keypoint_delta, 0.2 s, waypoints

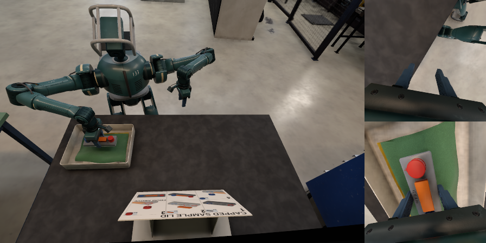R -387 793 466, -1 100 0, 5 1 -100, 56. L 42 741 725, 0 100 -1, -34 0 94, 50. Base. Camera 863, 5 79 61, 100 -6 0

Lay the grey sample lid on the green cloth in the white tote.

R500526500501501490500501510 L500500500
